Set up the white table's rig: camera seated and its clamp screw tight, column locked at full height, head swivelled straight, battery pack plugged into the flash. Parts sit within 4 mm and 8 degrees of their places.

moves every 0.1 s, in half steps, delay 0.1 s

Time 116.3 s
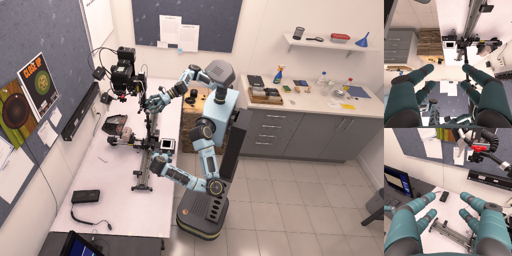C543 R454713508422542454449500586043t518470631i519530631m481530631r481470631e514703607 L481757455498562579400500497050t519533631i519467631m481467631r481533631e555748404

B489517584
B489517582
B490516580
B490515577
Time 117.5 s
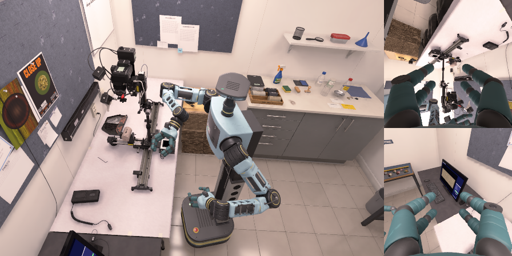C543 R478713432458542420411500547043t518470631i519530631m481530631r481470631e477703548 L529757400457561566416500445050t519533631i519467631m481467631r481533631e618748396

B499502507
B501501507
B504502514
B507503526
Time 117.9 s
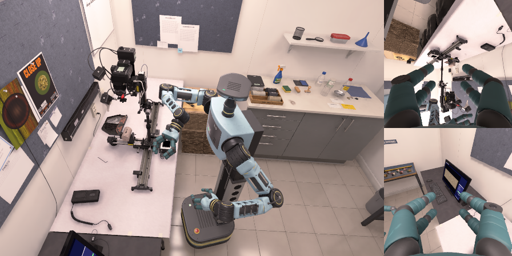C543 R480713429460542419410500544043t518470631i519530631m481530631r481470631e475703544 L531757399455562564418500443050t519533631i519467631m481467631r481533631e621748396

B509505536
B511506545
R502500500 B513507553
B514507561
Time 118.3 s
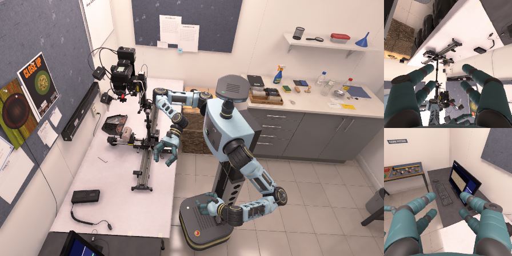C543 R484713413471542414405500532043t518470631i519530631m481530631r481470631e465703527 L539757390447562558426500433050t519533631i519467631m481467631r481533631e628748399

B515508568
B517510574
B518511578
B519511581
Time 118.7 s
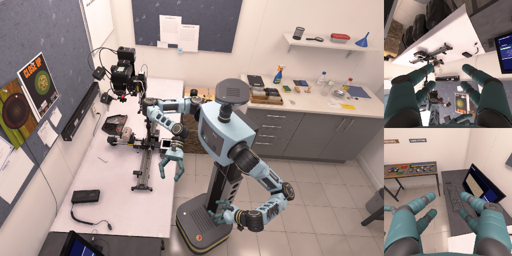C543 R497713390490542410401500512043t518470631i519530631m481530631r481470631e454703497 L555757379436562546442500419050t519533631i519467631m481467631r481533631e640748406

B519511582
B520511583
B519511583
B518510581
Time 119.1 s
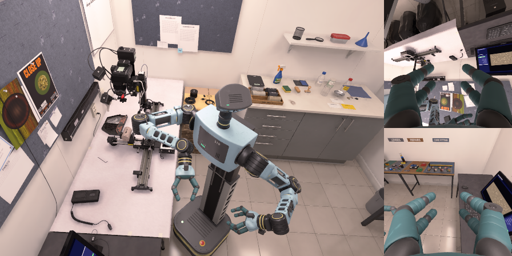C543 R516713367512542410401500487043t518470631i519530631m481530631r481470631e449703461 L576757370427562529463500407050t519533631i519467631m481467631r481533631e652748417

B518510577
B517509572
B516509567
B514508560
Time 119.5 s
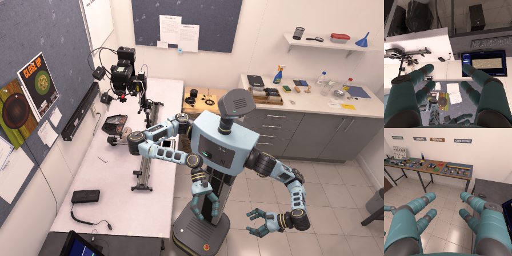C543 R538713351531542415406500466043t518470631i519530631m481530631r481470631e452703428 L596757367422561513484500401050t519533631i519467631m481467631r481533631e660748429

B512507553
B510505544
B508504535
B506503525
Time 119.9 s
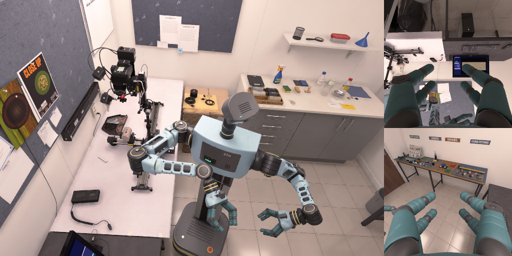C543 R554713343542542420411500454043t518470631i519530631m481530631r481470631e458703409 L608757367421561502497500400050t519533631i519467631m481467631r481533631e663748438

B504502515
hold
hold
hold
